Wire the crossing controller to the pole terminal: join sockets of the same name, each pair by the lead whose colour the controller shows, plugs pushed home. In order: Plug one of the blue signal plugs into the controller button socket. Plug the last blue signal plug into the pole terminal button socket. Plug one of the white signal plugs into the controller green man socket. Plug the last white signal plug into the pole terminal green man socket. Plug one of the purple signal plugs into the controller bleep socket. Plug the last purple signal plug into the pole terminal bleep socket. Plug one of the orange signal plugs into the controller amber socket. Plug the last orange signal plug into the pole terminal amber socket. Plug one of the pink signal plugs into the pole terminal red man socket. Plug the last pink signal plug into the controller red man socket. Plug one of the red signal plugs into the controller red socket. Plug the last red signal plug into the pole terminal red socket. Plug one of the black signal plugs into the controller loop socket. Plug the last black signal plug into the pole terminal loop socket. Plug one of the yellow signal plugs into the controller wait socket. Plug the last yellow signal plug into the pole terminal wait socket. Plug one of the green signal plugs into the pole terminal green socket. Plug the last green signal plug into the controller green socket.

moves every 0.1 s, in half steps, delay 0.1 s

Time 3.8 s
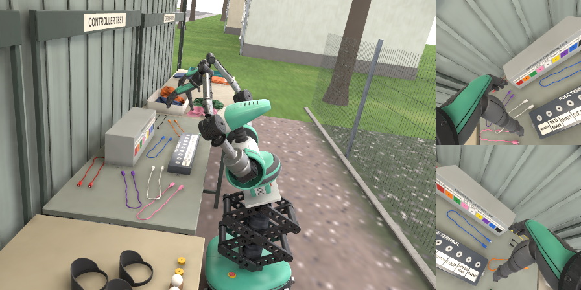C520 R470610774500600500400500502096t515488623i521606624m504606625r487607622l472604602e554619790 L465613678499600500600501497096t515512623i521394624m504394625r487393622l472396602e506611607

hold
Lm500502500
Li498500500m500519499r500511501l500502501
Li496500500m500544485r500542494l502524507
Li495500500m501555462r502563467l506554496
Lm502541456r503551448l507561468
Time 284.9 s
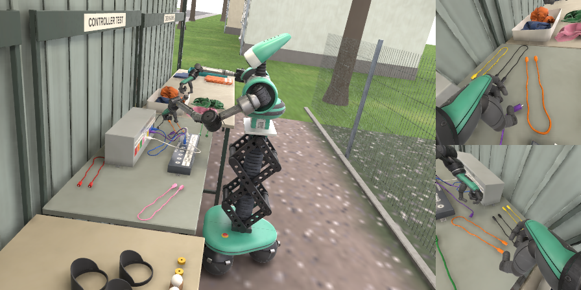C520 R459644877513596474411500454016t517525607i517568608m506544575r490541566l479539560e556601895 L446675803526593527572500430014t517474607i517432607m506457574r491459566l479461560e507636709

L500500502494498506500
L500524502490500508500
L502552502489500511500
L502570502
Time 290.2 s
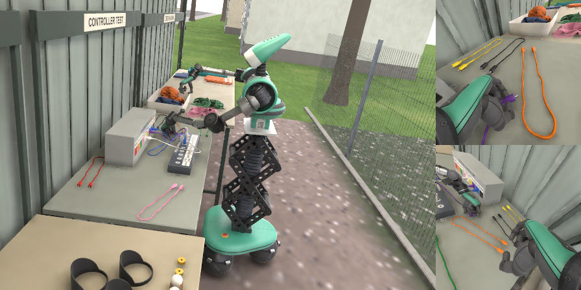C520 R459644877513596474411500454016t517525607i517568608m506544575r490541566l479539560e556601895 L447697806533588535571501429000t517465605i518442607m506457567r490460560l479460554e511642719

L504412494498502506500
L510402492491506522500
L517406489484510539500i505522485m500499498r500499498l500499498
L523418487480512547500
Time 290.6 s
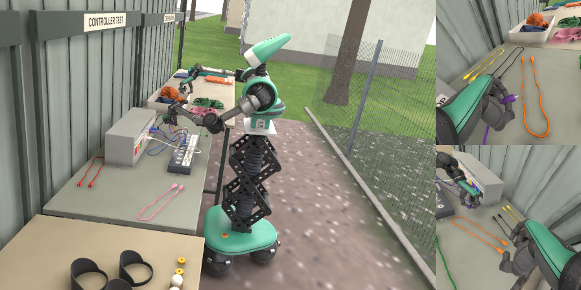C520 R459644877513596474411500454016t517525607i517568608m506544575r490541566l479539560e556601895 L449677804521594529567508426000t517465606i518442607m507456564r490459557l478459552e509639708

L527430483478512549500
L531440478478512549500
L531446476478514549500
L533454474480514549500m500499500r499499500
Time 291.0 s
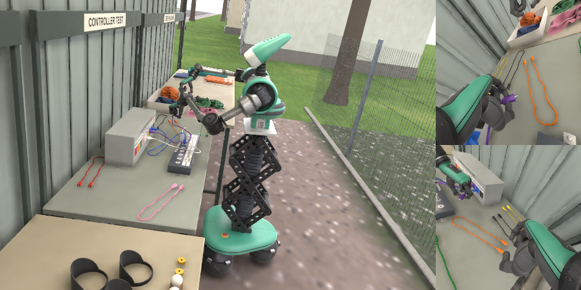C520 R459644877513596474411500454016t517525607i517568608m506544575r490541566l479539560e556601895 L453666800492599515558517420001t517465606i519442607m507456563r490458556l478459551e509637700

L537462472480512547500e504488458
L539470470478512547500
L537476470478512549500
L535484470478512549500
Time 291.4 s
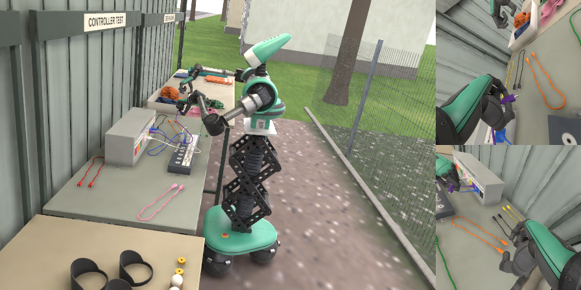C520 R459644877513596474411500454016t517525607i517568608m506544575r490541566l479539560e556601895 L460657793455589502541523412001t517465606i519442607m506455563r490457556l478459551e511635689

L535488470478512549500
L534494468478512549500
L533498470478512549500
L531502472478512549500
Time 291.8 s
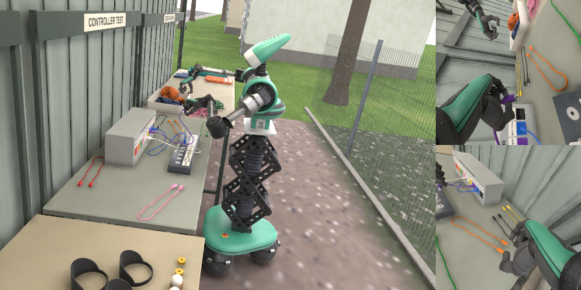C520 R459644877513596474411500454016t517525607i517568608m506544575r490541566l479539560e556601895 L465655787429570496526521406001t517465606i519442607m506455563r490457556l478459551e514636683

L527504475480512549500
L523508477480512549500
L519514481480510549500e527506475
L517520483482510543500
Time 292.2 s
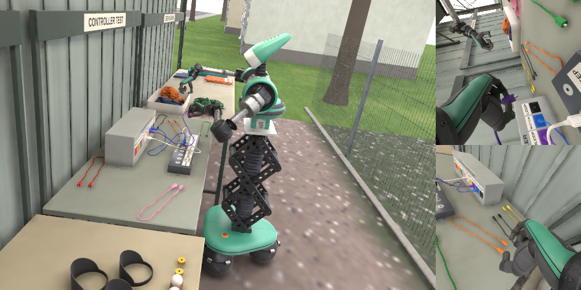C520 R459644877513596474411500454016t517525607i517568608m506544575r490541566l479539560e556601895 L470655782409541495512514402001t517465606i519442607m506455563r490457556l478459551e521638676

L513524487486508535500
L506530494491504520500
L500526498
L500516500
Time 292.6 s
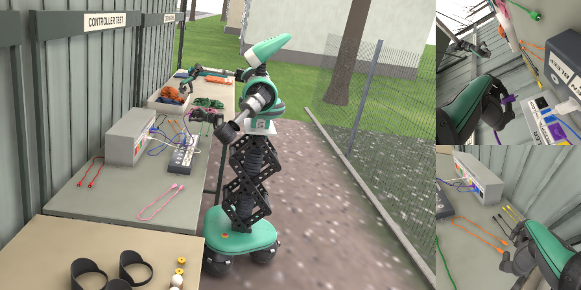C520 R459644877513596474411500454016t517525607i517568608m506544575r490541566l479539560e556601895 L472660780402521497505507400001t517465606i519442607m506455563r490457556l478459551e525639673

hold
hold
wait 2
L500508500502498498500
L498518500502498496500
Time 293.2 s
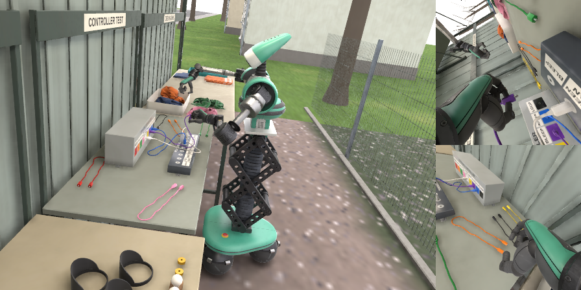C520 R459644877513596474411500454016t517525607i517568608m506544575r490541566l479539560e556601895 L472661780402521497505507400001t517465606i519442607m506455563r490457556l478459551e526640674

L498534500504496496500
L498544500504494494500
L500550502506494492500
L498546500506494492500e505514514
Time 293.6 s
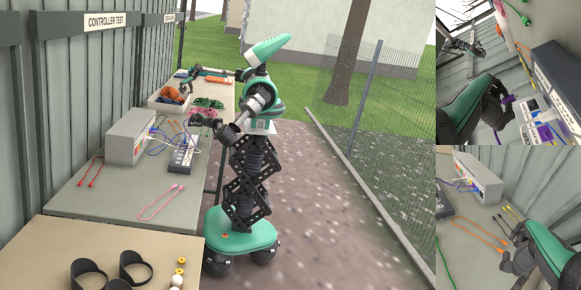C520 R459644877513596474411500454016t517525607i517568608m506544575r490541566l479539560e556601895 L472669780403525494509509401001t517465606i519442607m506455563r490457556l478459551e527643675

L498540500504494494500
L498530500
L500524500
L500518500
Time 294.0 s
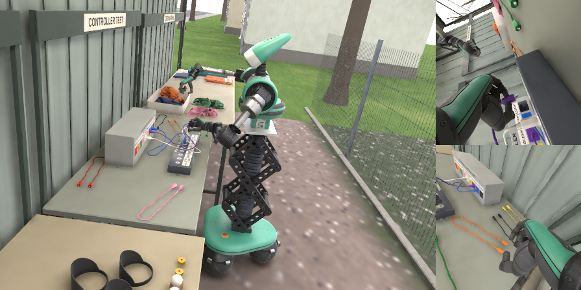C520 R459644877513596474411500454016t517525607i517568608m506544575r490541566l479539560e556601895 L471678780404528491512511401001t517465606i519442607m506455563r490457556l478459551e529646678

hold
hold
hold
L502504502502500500500
L502510502
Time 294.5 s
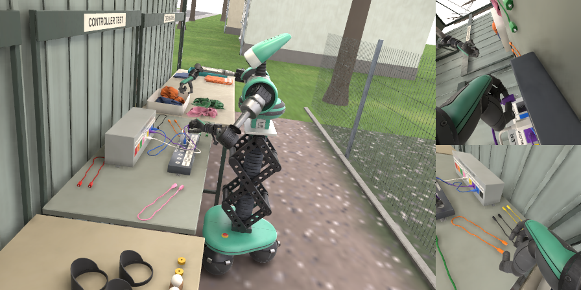C520 R459644877513596474411500454016t517525607i517568608m506544575r490541566l479539560e556601895 L471679780404528492512511401001t517465606i519442607m506455563r490457556l478459551e529646678

L502512500502498500500
L502510500
L502510500
L500510498
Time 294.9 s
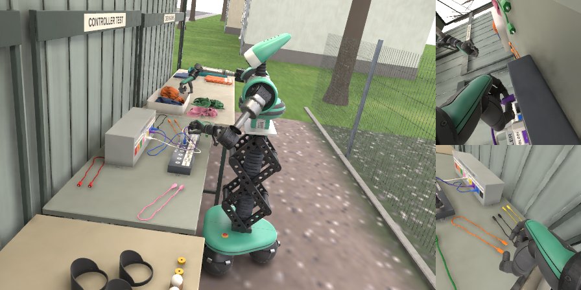C520 R459644877513596474411500454016t517525607i517568608m506544575r490541566l479539560e556601895 L472681781405529491513512402001t517465606i519442607m506455563r490457556l478459551e530648679

L502514498
L504518496
L504522494
L502528494
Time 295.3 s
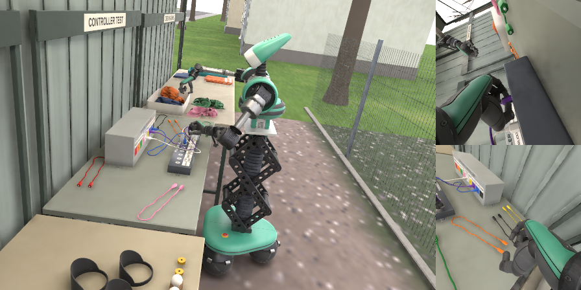C520 R459644877513596474411500454016t517525607i517568608m506544575r490541566l479539560e556601895 L472682781404528491513513402001t516464605i518442607m506455563r490457556l478459551e531648679

L502530492
L504530492
L502528490
L500526492498500498500
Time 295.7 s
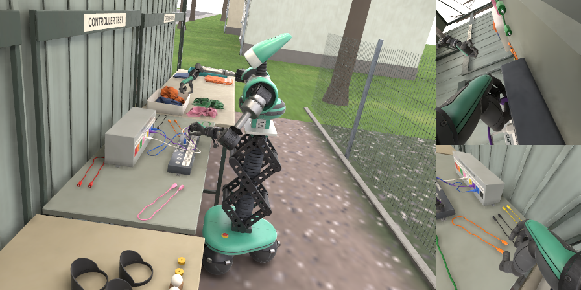C520 R460644877513596474411500454016t517525607i517568608m506544575r490541566l479539560e556601895 L472685781404528492513514402000t514463605i518441607m506455563r490457556l478459551e531649679

hold
hold
L502506496t505483490i504519488
L502496500t502494497i501507497
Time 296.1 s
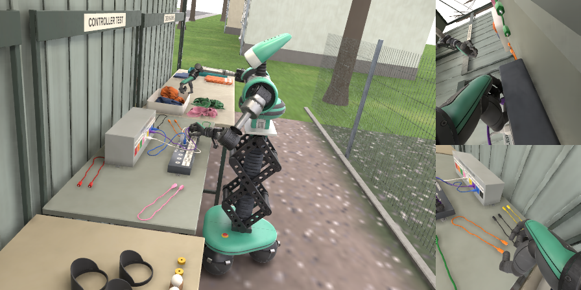C520 R460644877513596474411500454016t517525607i517568608m506544575r490541566l479539560e556601895 L472685781404528492513514402000t514463605i518441607m506455563r490457556l478459551e531649679

L500494502t500501500i500501500e492496500
Li500499500
Lt500501500i500499500
Lt500502499i500498499
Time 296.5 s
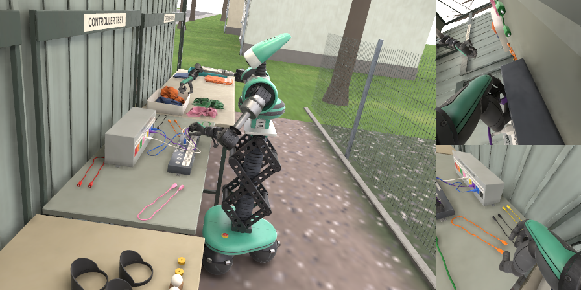C520 R459644877513596474411500454016t517525607i517568608m506544575r490541566l479539560e556601895 L472684781405529491513513402003t514465606i518440608m506455563r490457556l478459551e530649680

L500498500t499505500i499495499m500501502r500501501l500501501
Lt501507501i499494499m500501505r500501504l501502503
Lt502505501i499496500m500500506l501502505
Lt503502501i500499501m500500506r500501507
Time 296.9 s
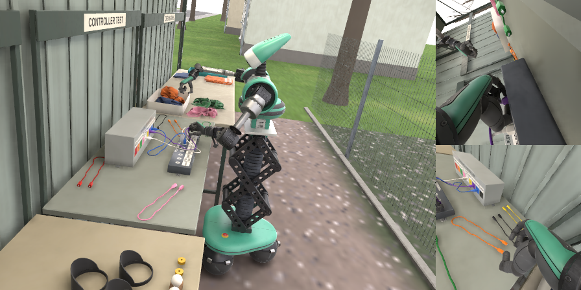C520 R459644877513596474411500454016t517525607i517568608m506544575r490541566l479539560e556601895 L472684781405529491513513402010t514470606i517435607m506456565r490458558l478460552e530648679

L502498500m500500505
L512492499i500501500m500501505r500501505l500500502
L520478499502500498500t501500500r500500502
L520448499507494490500r500500502l500500502
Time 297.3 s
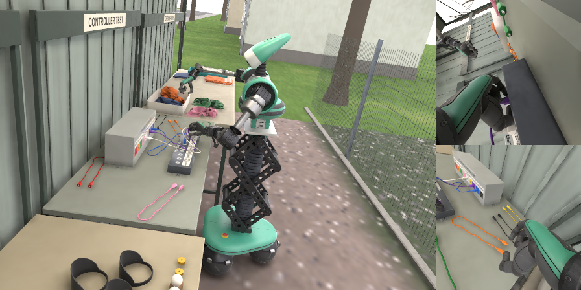C520 R459644877513596474411500454016t517525607i517568608m506544575r490541566l479539560e556601895 L473683781405529491513513402012t517472607i517434608m506456573r490460565l478461557e531648679

L512418499517486481500r500500501
L496402502525478471500l501500502e481494511
L480400503528474467500e471492523
L472408503530474466500e470494532
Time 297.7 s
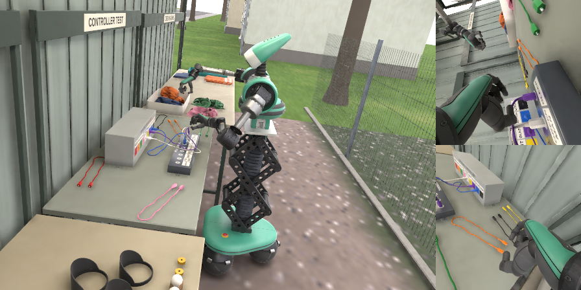C520 R459644877513596474411500454016t517525607i517568608m506544575r490541566l479539560e556601895 L475669781410542487524521405012t517472607i517434608m506456574r490460566l478461559e529647679

L472424501526476469500
L480446501519484477500
L488466501513490485500
L494484500
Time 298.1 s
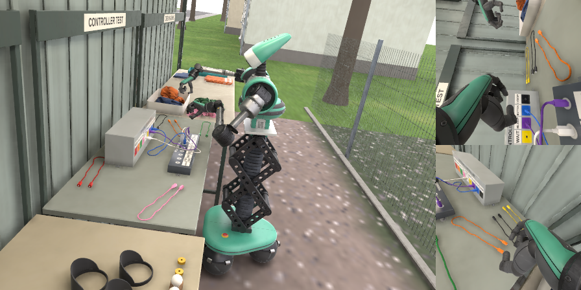C520 R459644877513596474411500454016t517525607i517568608m506544575r490541566l479539560e556601895 L470654781424563483544530415012t517472607i517434608m506456574r490460566l479461559e524646685

hold
hold
hold
B501497500
B502488500
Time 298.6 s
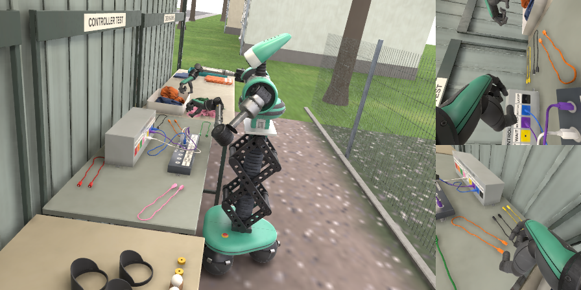C520 R459644877513596474411500454016t517525607i517568608m506544575r490541566l479539560e556601895 L469652781426565484546532417012t517472607i517434608m506456574r490460566l479461559e523646686

B505475500
B507463500
B509454499
B510448499
